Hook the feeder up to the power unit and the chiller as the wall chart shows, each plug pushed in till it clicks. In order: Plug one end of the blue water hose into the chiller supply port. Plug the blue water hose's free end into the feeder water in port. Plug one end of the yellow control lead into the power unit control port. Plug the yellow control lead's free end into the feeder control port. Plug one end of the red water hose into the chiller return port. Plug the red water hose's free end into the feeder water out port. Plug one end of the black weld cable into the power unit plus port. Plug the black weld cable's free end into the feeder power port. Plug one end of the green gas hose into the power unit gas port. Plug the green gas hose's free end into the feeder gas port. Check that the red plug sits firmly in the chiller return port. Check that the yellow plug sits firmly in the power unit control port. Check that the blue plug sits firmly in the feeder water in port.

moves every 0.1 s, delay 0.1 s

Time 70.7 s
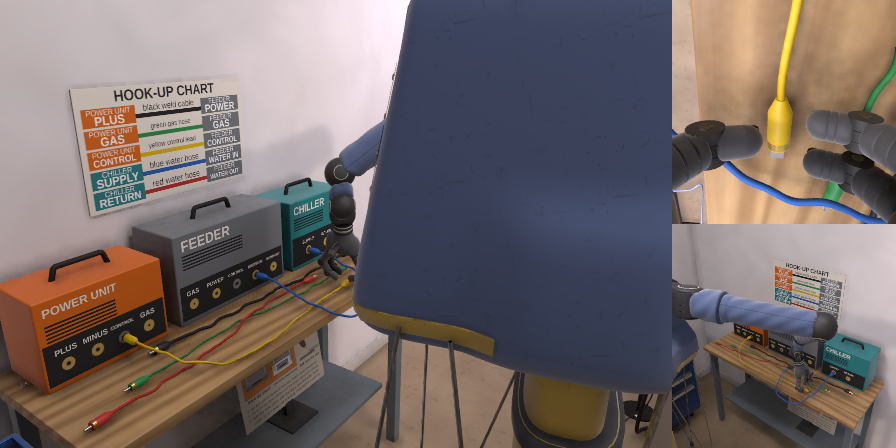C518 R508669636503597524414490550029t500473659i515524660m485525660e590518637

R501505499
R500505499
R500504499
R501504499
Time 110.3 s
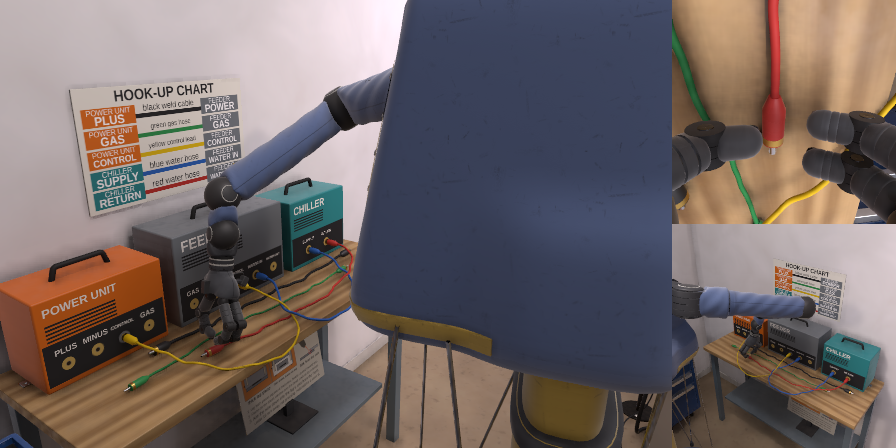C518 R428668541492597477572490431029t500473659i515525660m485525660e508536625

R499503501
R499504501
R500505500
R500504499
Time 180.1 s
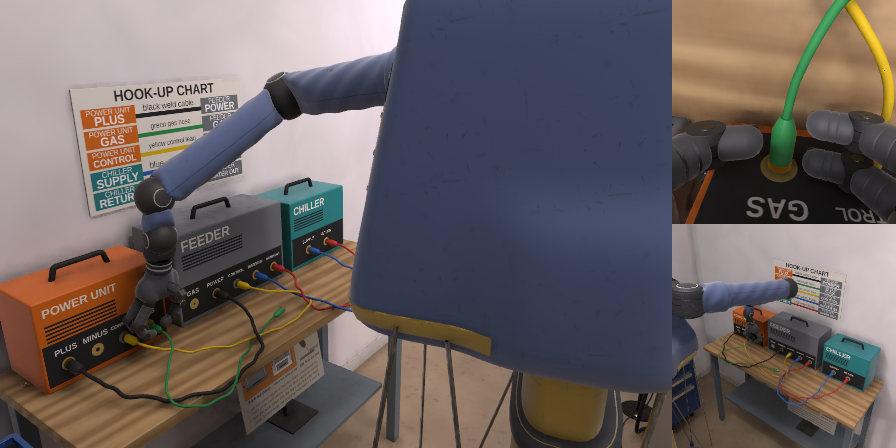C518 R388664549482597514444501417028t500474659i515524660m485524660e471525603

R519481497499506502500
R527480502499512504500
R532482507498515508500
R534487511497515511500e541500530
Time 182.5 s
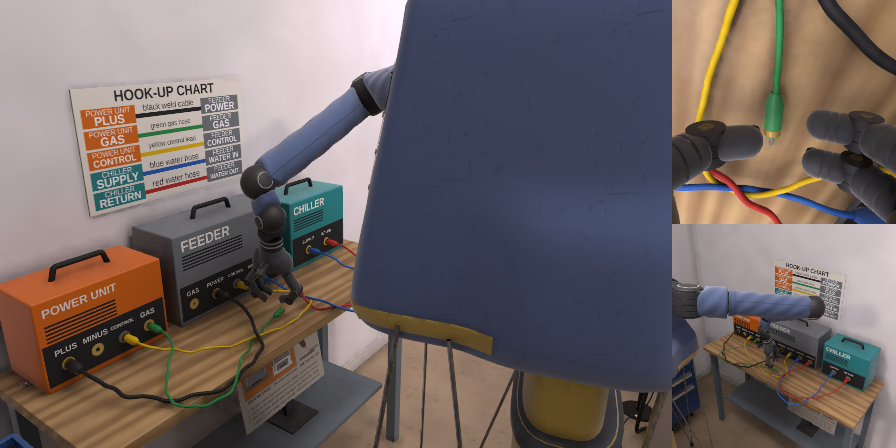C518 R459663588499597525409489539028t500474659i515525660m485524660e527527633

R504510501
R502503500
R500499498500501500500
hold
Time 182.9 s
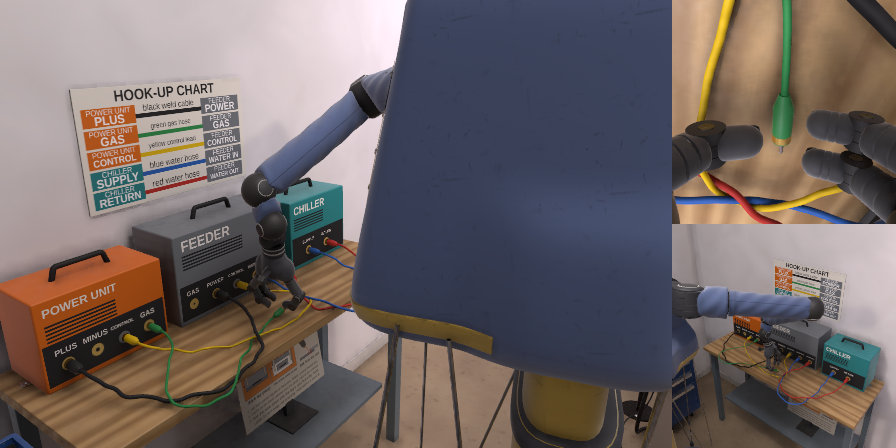C518 R461668589500597525409490541028t500474659i515525660m485524660e526529633

hold
hold
R500500499
R500502500500499500500
R500503500
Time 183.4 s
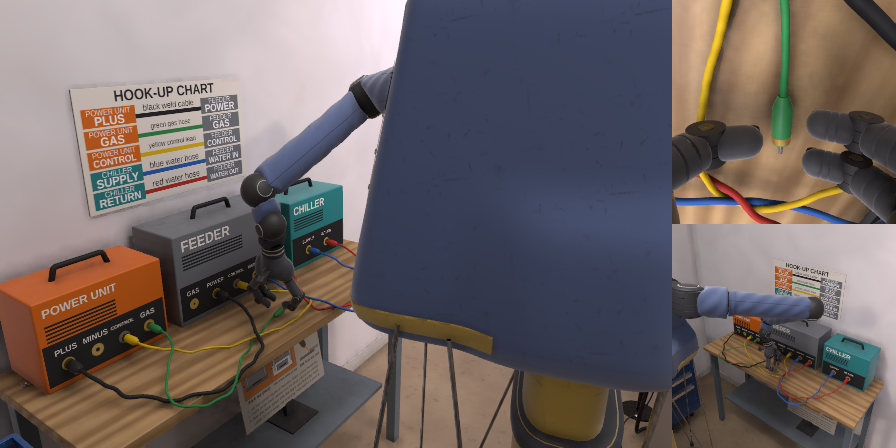C518 R461668589500597525410490541028t500474659i515525660m485524660e526529633

R500503500501499501500
R500504499
R500505499500499500500
R500505499
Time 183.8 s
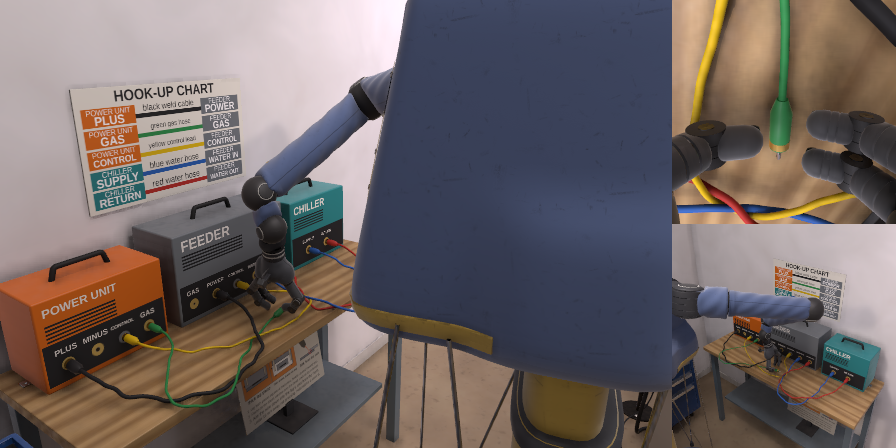C518 R460670589500597525409489540028t500474659i515524660m485524660e526530633

R500504499
R501504499
R501504498
R501504498
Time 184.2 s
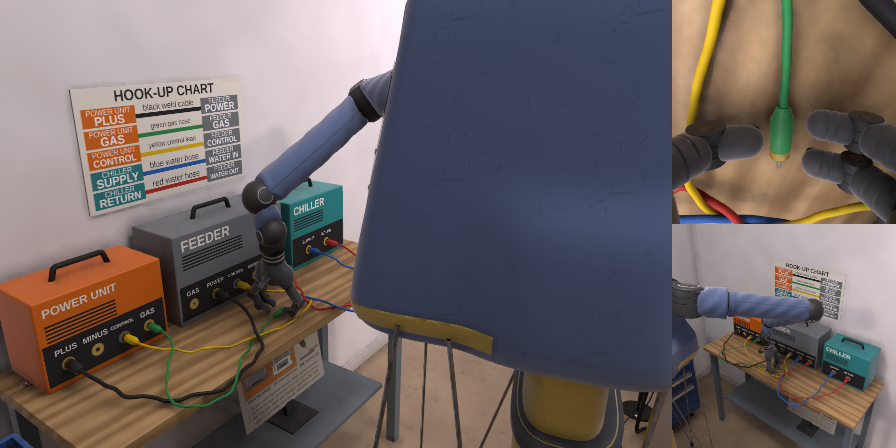C518 R460673589500597525409490540028t500474659i515525660m485524660e526531632

R500504499
R500504499
R501504499
R501504499
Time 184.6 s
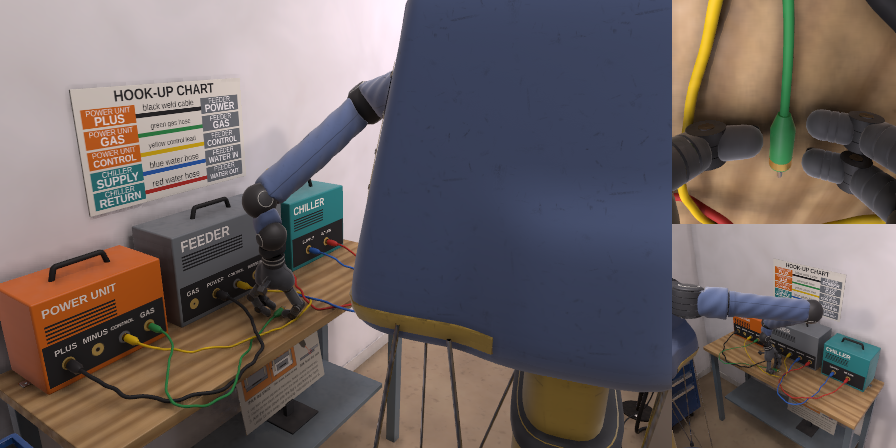C518 R460675589500597525409490540028t500474659i515525660m485524660e526533632

R500498499
hold
hold
R501499499
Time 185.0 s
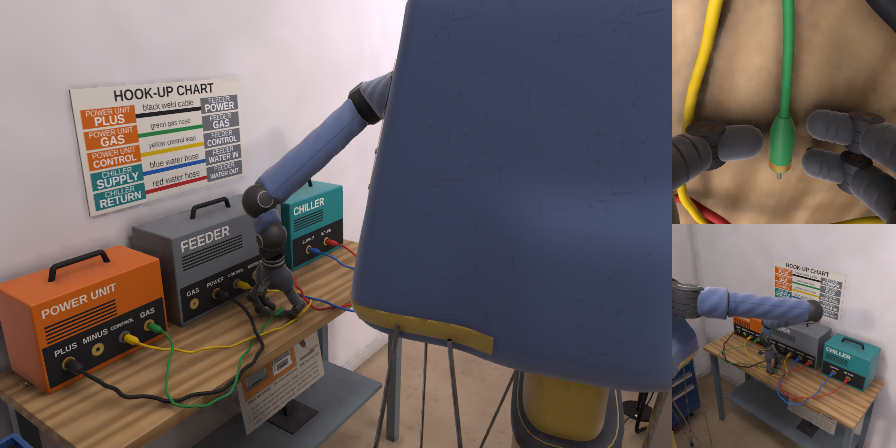C518 R460675589500597525409490540028t500474658i515525660m485524660e526533632

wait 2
Rt500501500i500499500m500498500
Rt500505500i500495500m500495500
Rm500495500
Rt500504500i500495500m500495500
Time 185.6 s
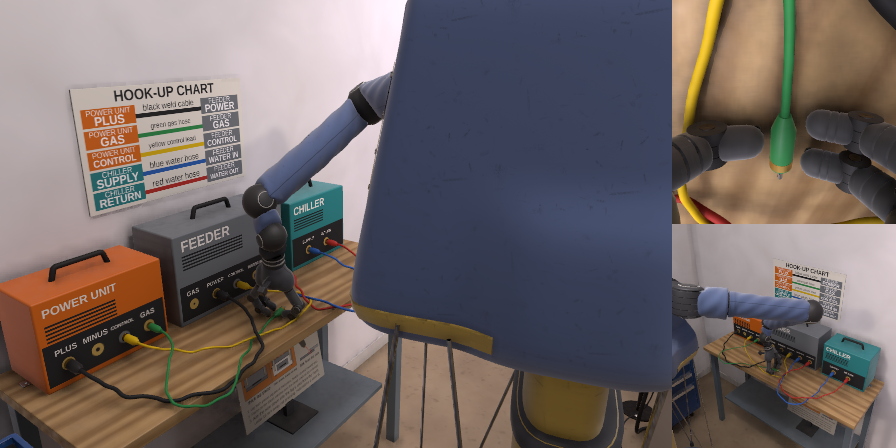C518 R460675589500597525409490540025t500476658i515523660m485522660e526533632

Rt500503500i500495500m500495500
Rt500503500i500495500m500495500
Rt500503500i500495500m500495500
Rt500499500i500495500m500499500
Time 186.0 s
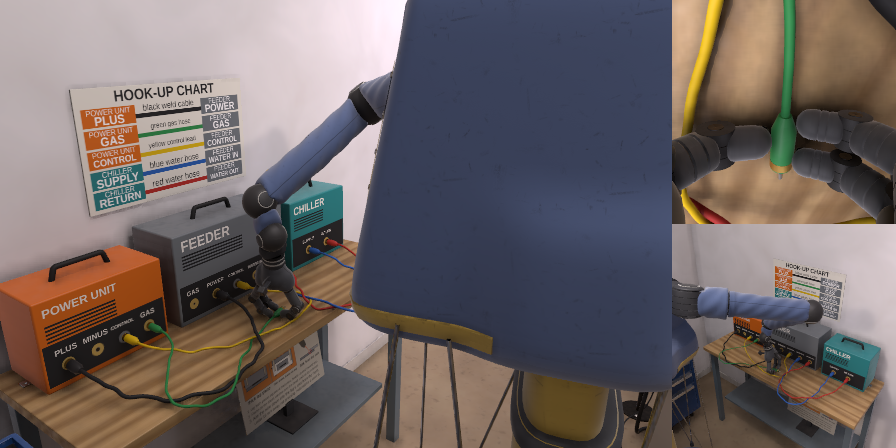C518 R460675589500597525409490540014t500480659i515517660m485516660e526533632

Rt500500499i500499500m500499499
Rt500506496i500496497m500495497
Rt500512493i500493495m500491495
Rt500514492i500490494m500489494
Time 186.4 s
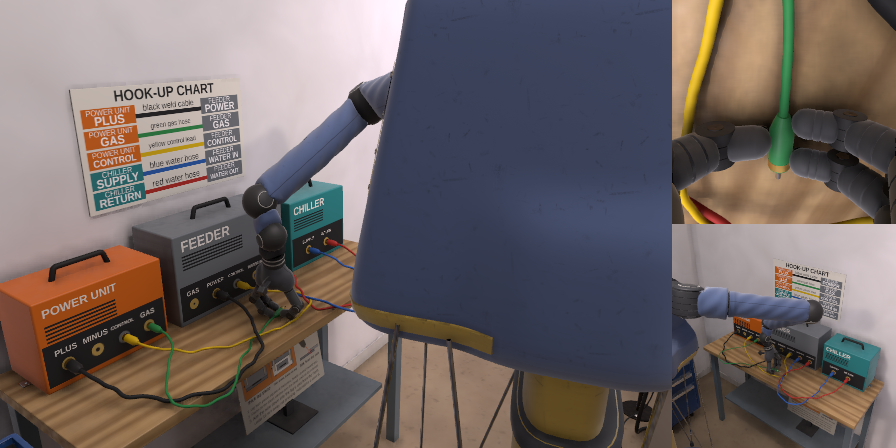C518 R460675589500597525409490540012t500480658i515514660m485515660e526533632

Rt500513493
R501492498t500513493i500490495m500488494
R501482499500499500500
R501475499500495501500
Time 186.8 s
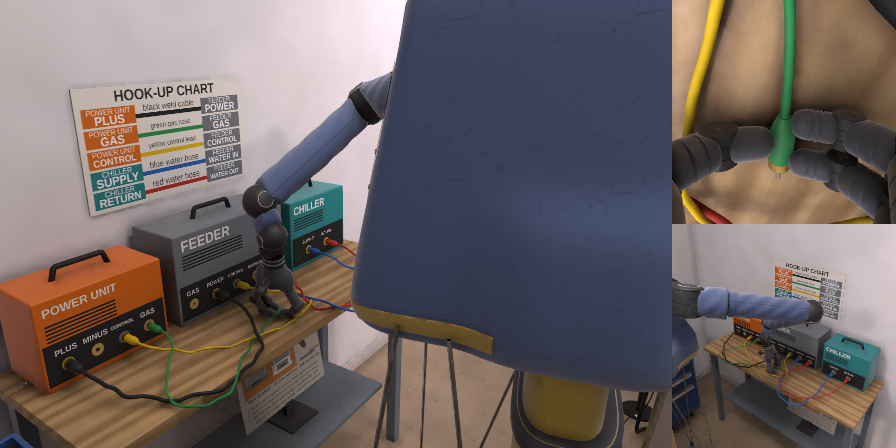C518 R460674589500597525409490540010t500482658i515514659m485514660e526533632

R501474498501489503500t500513493
R501473499502485505500
R502474499502484506500e533486510
R501474499502483507500e537486509
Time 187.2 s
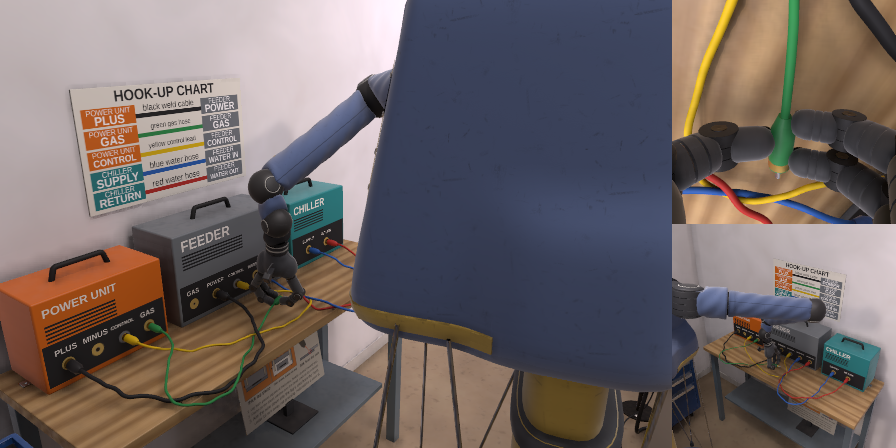C518 R460664589492596525405485527010t500482658i515514659m485514660e533528635

R499475497503483508500e537489507
R493478494504483507500e528493505
R485483490504483505500e514496503
R477488487503482502500e499499499
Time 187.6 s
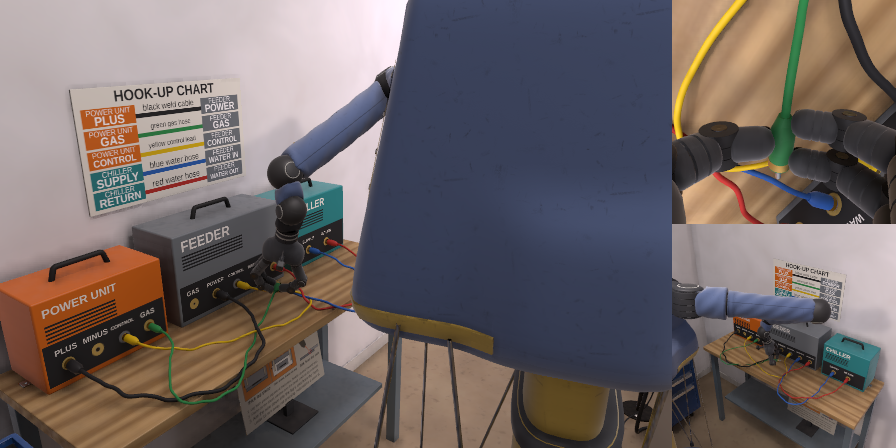C518 R459655588477594526403475502010t500482658i515514659m485514660e545523638

R473493485503482500500e488499498
R472496485503482499500
R472497484504482498500
R473499484504482498500
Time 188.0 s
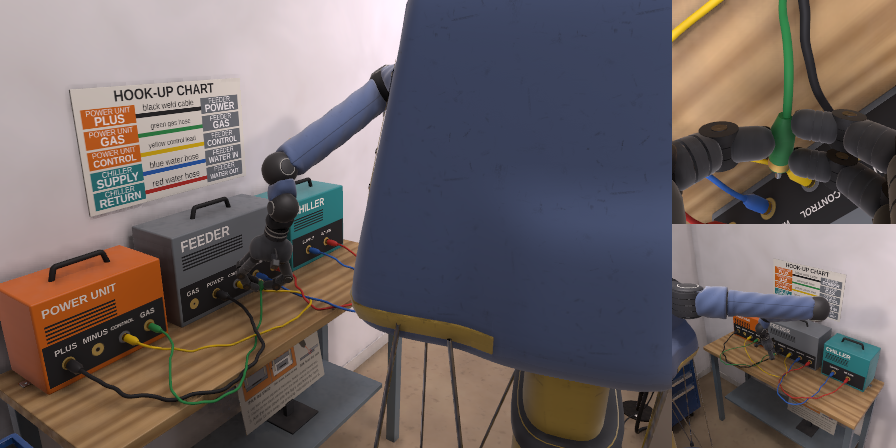C518 R448652583470593523406475476010t500482658i515514659m485514660e540522637

R473500484504482498500
R473501485504483497500
R472502485504483495500e466499490
R472504487503484493500e463496489
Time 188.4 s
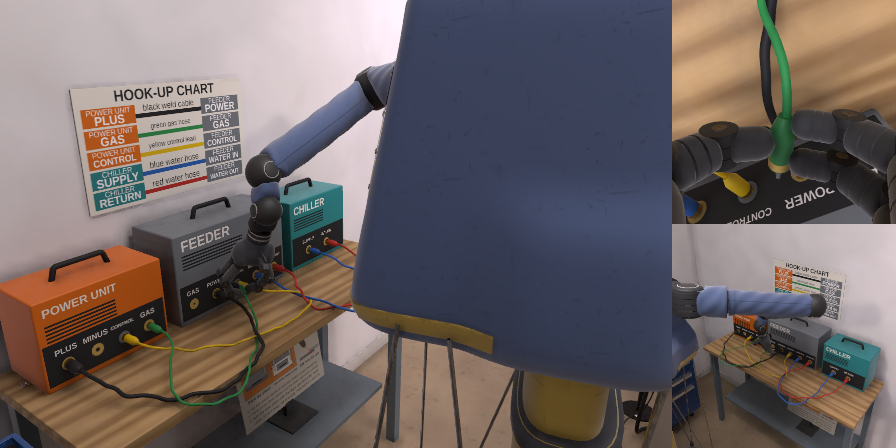C518 R436652577468593520415481451010t500482658i515514659m485514660e528523634

R473505490502485491500
R474507492501485490500
R475510494501484490500
R479512498501485492500
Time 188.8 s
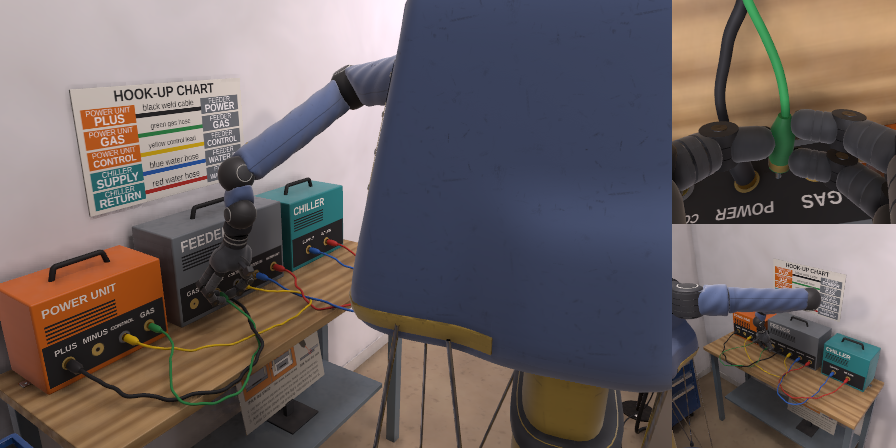C518 R425656573475595517427493433010t500482658i515514659m485514660e512522629

R483513501501487495500
R488512503500492497500
R492512504500496499500
R495507502
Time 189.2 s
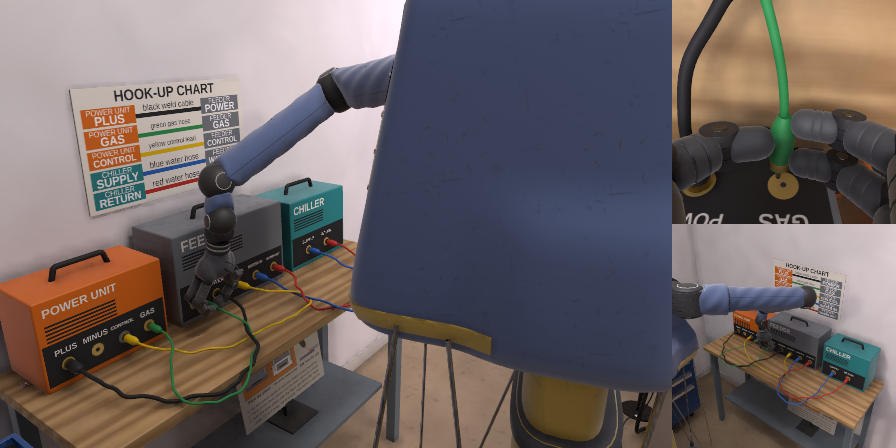C518 R417662573481597514440500420010t500482658i515514659m485514660e504524625

R498502500
hold
hold
R499498499
R497498500
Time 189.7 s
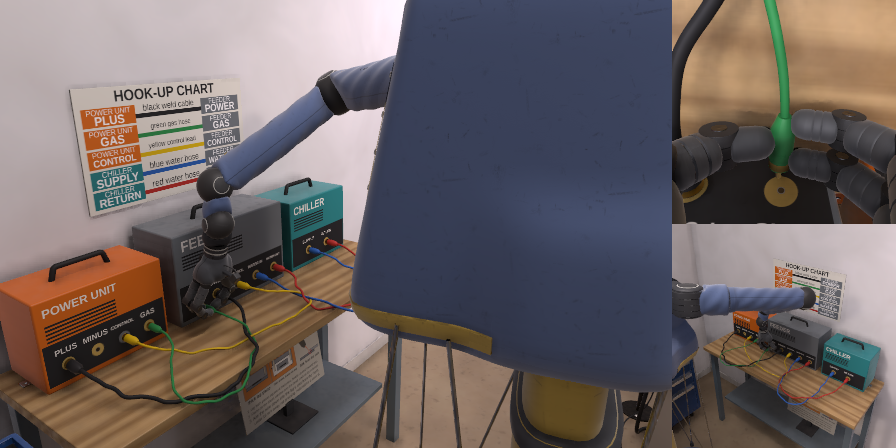C518 R416664574481597513441499419010t500482658i515514659m485514660e503525625

R495498500501499500500e494498497
R495498501501498499500
R495497501
R496498502
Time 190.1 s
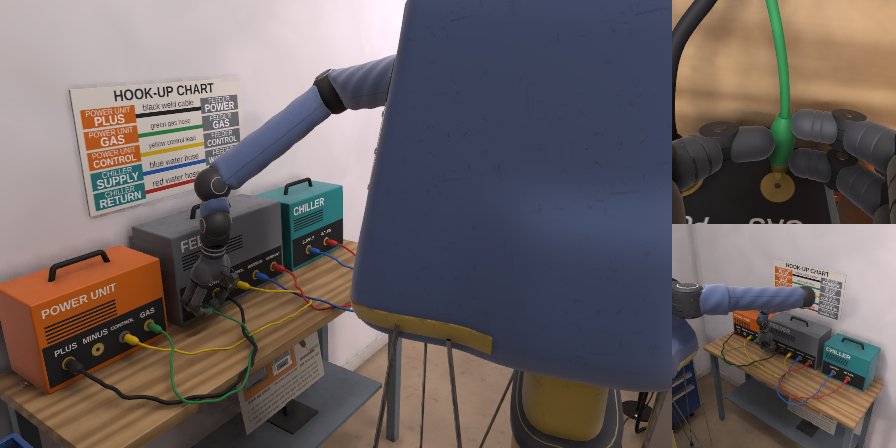C518 R414664575481597514442500419010t500482658i515514659m485514660e501524624

R495498502
R495499503
R496499502
R496498502
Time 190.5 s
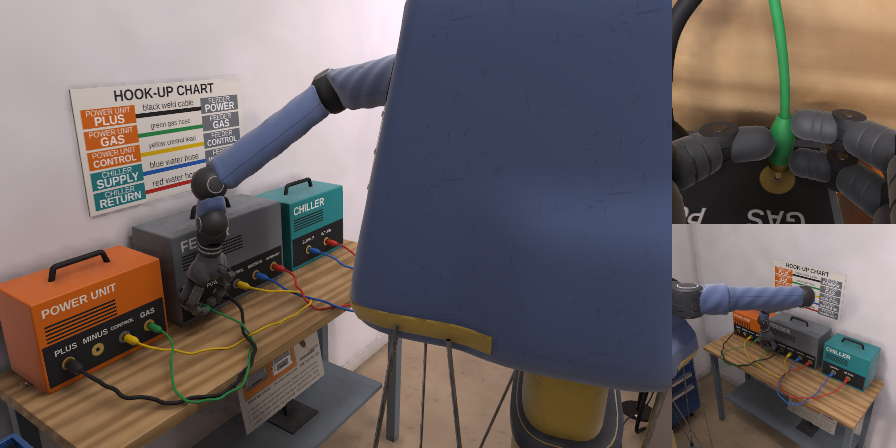C518 R412664576482597514442501418010t500482658i515514659m485514660e501524624

R495498502
R495498503
R494498503
R494498503
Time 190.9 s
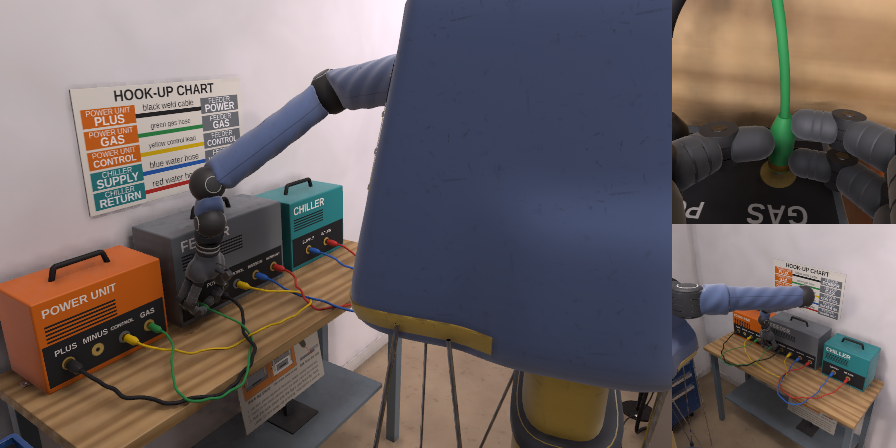C518 R411664577482597514442501418010t500482658i515514659m485514660e500524623

R494498503
R493498504
R491498505
R491498505
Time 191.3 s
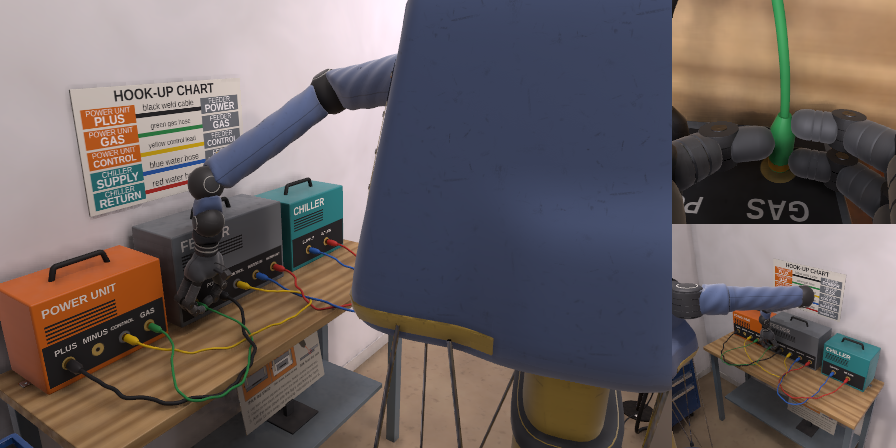C518 R409664578482597514442501418010t500482658i515514659m485514660e500524623

R491498506
R490498507
R501499498
hold
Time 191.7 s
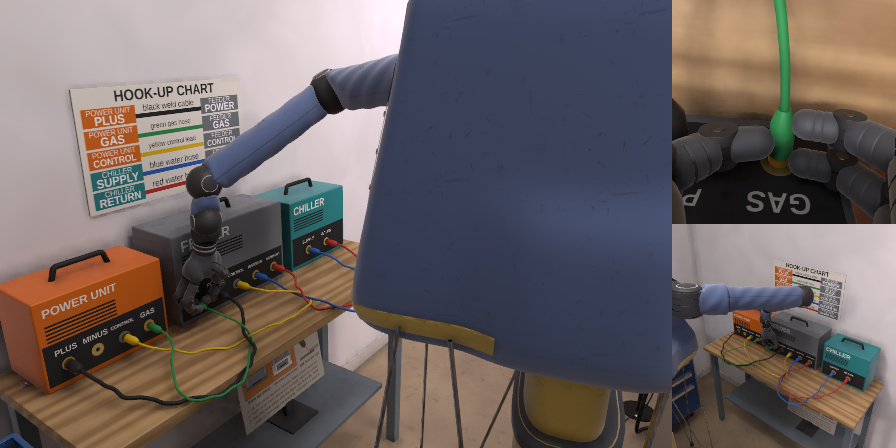C518 R408664579482597514442501418010t500482658i515514659m485514660e499524623

hold
hold
hold
hold
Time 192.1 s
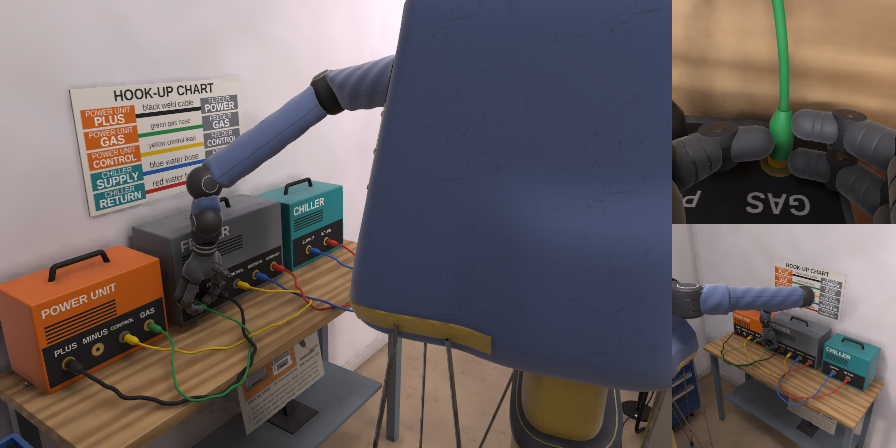C518 R408664579481597514442500419010t500482659i515514659m485514660e500525623

R502499498
R503499497
hold
hold
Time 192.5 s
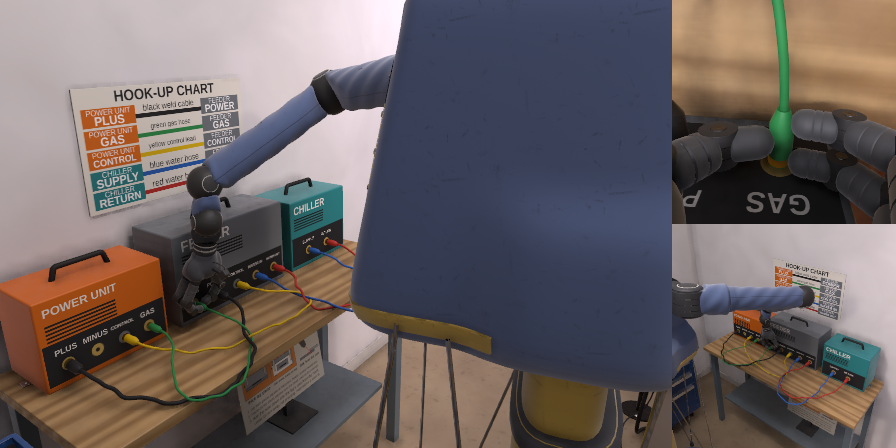C518 R408664579481597514442500419010t500482659i515514659m485514660e500525623

R501498499500500500500
hold
hold
hold
hold
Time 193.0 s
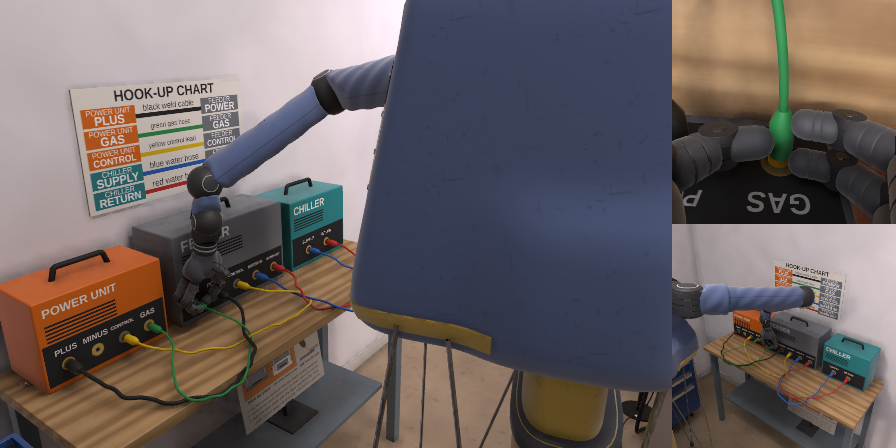C518 R408664579481597514442500418010t500482659i515514659m485514660e500525623

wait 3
Rt500510494i500493496m500492496
Rt500503498i500498499m500497499
Rt500499500i500501500m500501500
Rt500497500i500502500m500502500
Rt500496500i500503500m500504500
Rt500495500i500504500m500506500
Rt500492500i500510500m500510500
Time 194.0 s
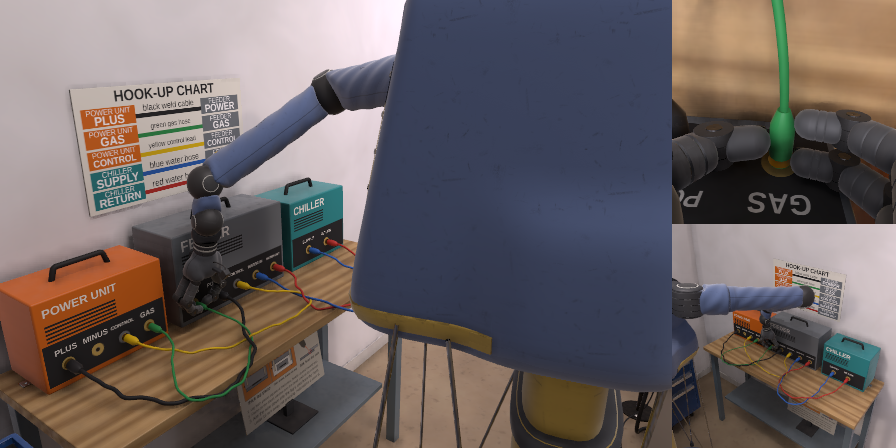C518 R409664579481597514442500418016t500478659i515517660m485517660e500525623

Rt500494500
R500498499t500497500m500506500
hold
hold
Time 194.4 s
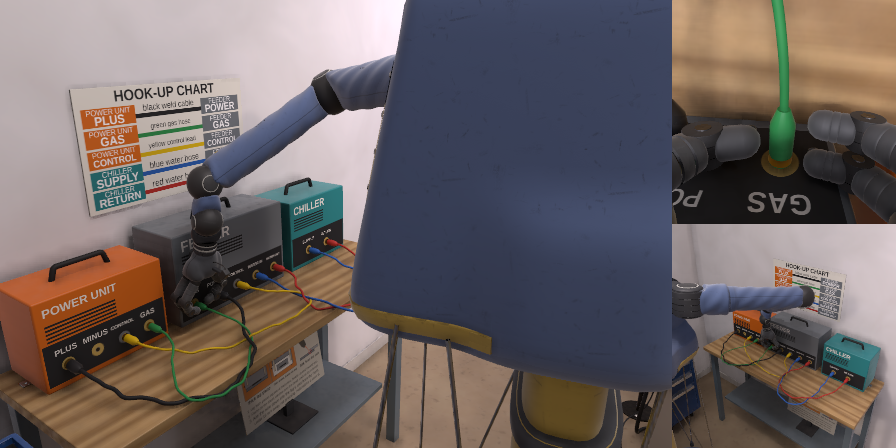C518 R408664579481597514442500419032t500472659i515526660m485526660e500525623

hold
R502497498
R507489494
R514480492501499500500
R525471494503499502500
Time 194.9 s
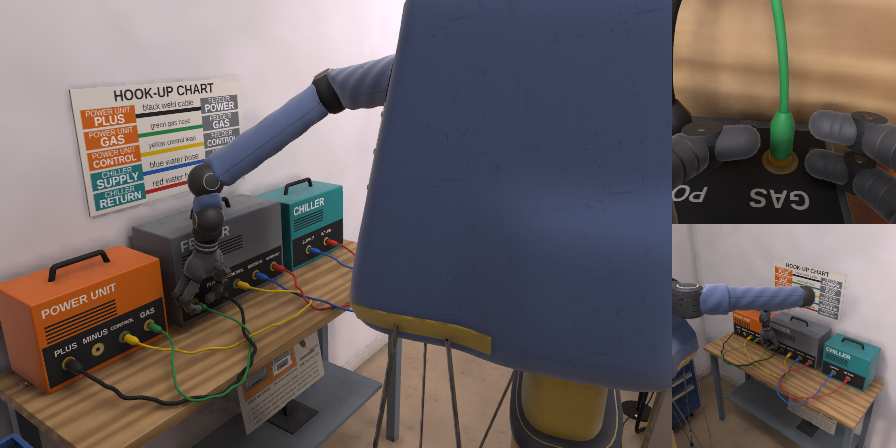C518 R410661578481597514442500418032t500472659i515526660m485526660e501524624

R536467500504500504500
R544469509505500507500e548485522
R549476517505500508500e559488523
R552483524505500507500e567494521
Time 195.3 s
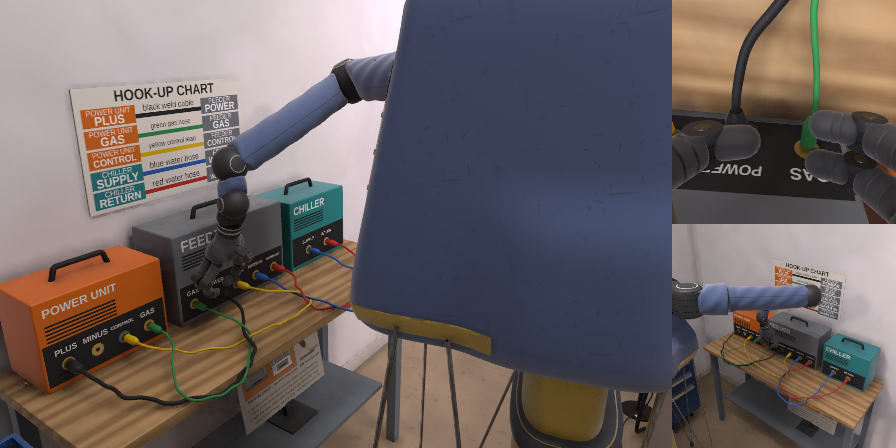C518 R425649580474595519443501418032t500472659i515526660m485526660e514518630

R551487527504500505500e570496518
R549491528504500502500e564496513
R548491530504501499500e560495511
R547491529504501498500e558496507
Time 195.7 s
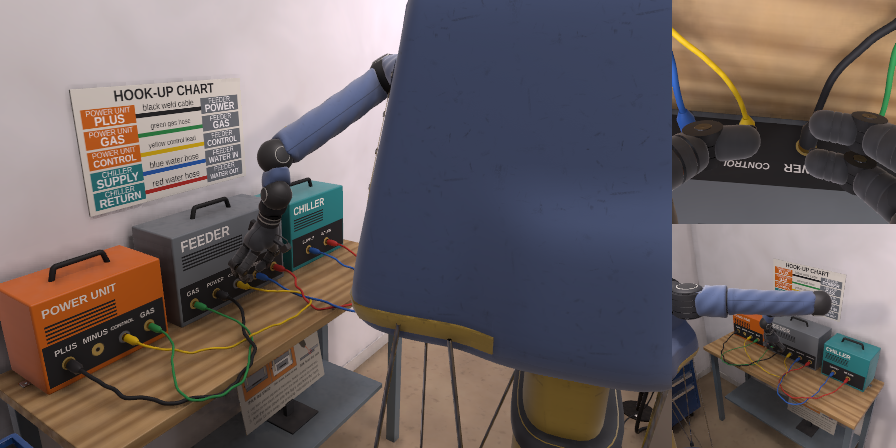C518 R446644592468592525443502418032t500472659i515526660m485526660e541515638

R548492530503501497500e560495505
R548492530503502497500e558494502
R548492530503502496500
R549492530503502495500
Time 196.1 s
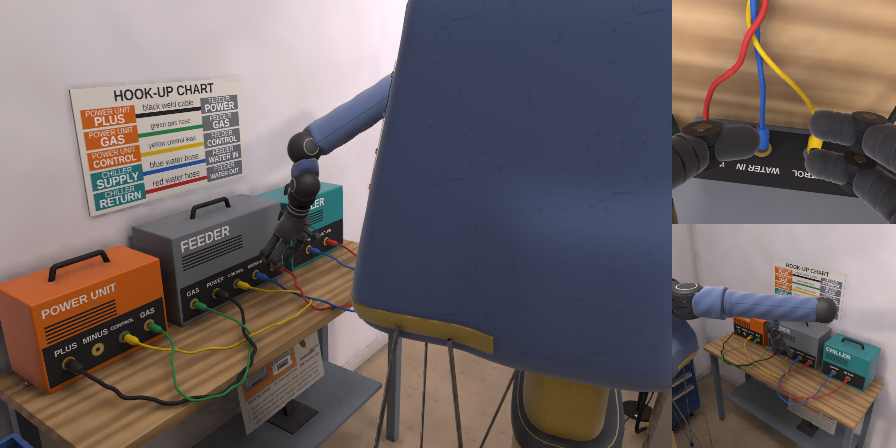C518 R466641605472591529441508419032t500472659i515526660m485526660e565513640

R549492530503502495500
R548491530503502495500
R548492530503502494500
R548492530503503495500
